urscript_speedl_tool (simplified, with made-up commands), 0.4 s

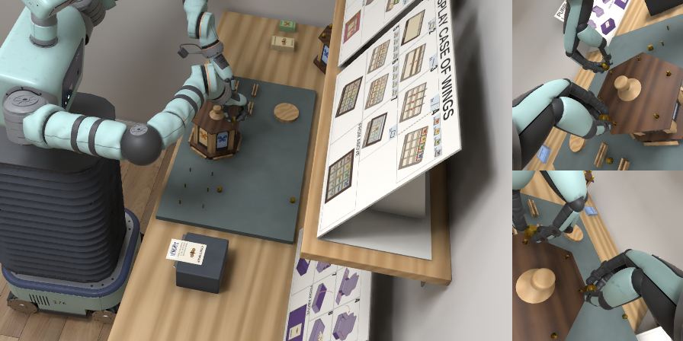R 45 1217 1232, -1 100 0, 94 1 34, 8, tips 12 28 105, 21 48 106, 5 49 105. L 7 1215 1336, 0 100 0, -77 0 64, 8, tips 12 -29 104, 20 -48 106, 5 -50 105. Base. Camera 2199, 7 76 65, 100 -9 0

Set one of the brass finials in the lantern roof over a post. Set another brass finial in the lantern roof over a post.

right: speedl(in_tool([0.006, -0.005, 0.023, 0.07, -0.01, 0.02]), a=5)
right: rq_move(255)
right: set_thumb([0.000, 0.000, 0.000])
right: set_index([0.000, 0.000, 0.000])
right: set_middle([0.000, 0.000, 0.000])
left: speedl(in_tool([0.001, 0.005, 0.027, 0.05, 0.13, 0.00]), a=5)
left: rq_move(255)
left: set_thumb([0.000, 0.000, 0.000])
left: set_index([0.000, 0.000, 0.000])
left: set_middle([0.000, 0.000, 0.000])
set_base([0.000, 0.000, 0.000])
